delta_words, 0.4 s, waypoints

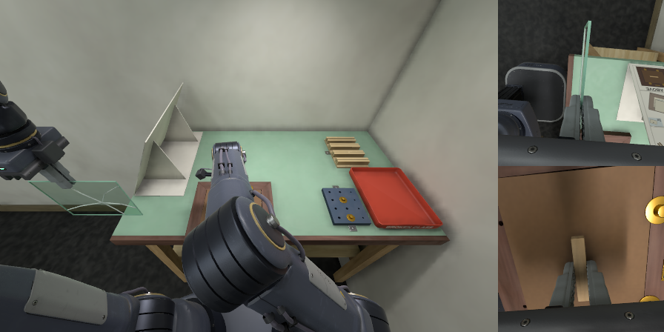R -57 554 348, 0 100 -6, 0 6 100, 14. L -434 340 275, 0 100 0, 0 0 100, 2. Base. Head 0 46. Camera 1451, 0 72 70, 100 0 0

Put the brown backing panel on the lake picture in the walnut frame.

R down 2 tipaway 2 close 13 L up 1 close 2 B500500500 E501500
